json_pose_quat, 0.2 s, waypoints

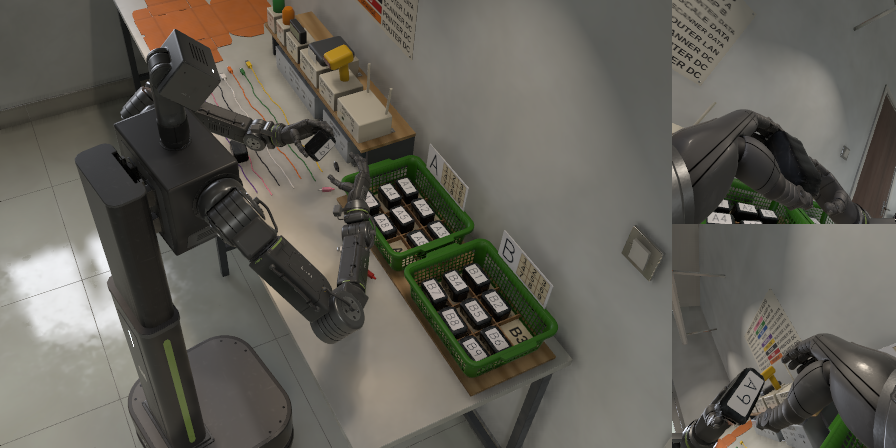R 468 -51 1057, 0 100 0, 87 0 49, 66, tips 13 0 105, 18 79 106, 3 79 106, -11 79 102, -23 80 90. L 459 53 1073, 0 -100 0, -87 0 -50, 74, tips 12 3 105, 18 -83 105, 3 -83 105, -10 -82 102, -23 -79 90. Base. Camera -399 -1187 2370, 41 55 -73, 81 -59 1
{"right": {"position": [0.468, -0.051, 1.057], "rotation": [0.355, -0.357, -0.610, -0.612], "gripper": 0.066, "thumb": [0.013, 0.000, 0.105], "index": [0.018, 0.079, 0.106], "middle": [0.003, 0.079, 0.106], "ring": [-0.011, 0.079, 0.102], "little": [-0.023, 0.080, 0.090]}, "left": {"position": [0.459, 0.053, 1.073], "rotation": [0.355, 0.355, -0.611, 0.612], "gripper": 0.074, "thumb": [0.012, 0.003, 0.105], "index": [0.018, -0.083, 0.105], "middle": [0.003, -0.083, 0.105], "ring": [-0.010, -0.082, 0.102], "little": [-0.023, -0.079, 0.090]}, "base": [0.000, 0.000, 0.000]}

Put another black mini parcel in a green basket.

{"right": {"position": [0.467, -0.050, 1.057], "rotation": [0.367, -0.369, -0.602, -0.605], "gripper": 0.062, "thumb": [0.013, 0.006, 0.105], "index": [0.018, 0.077, 0.106], "middle": [0.003, 0.078, 0.105], "ring": [-0.011, 0.077, 0.102], "little": [-0.023, 0.079, 0.090]}, "left": {"position": [0.458, 0.050, 1.072], "rotation": [0.340, 0.339, -0.619, 0.622], "gripper": 0.059, "thumb": [0.013, -0.016, 0.106], "index": [0.018, -0.074, 0.107], "middle": [0.003, -0.077, 0.106], "ring": [-0.010, -0.078, 0.102]}, "base": [0.000, 0.000, 0.001]}
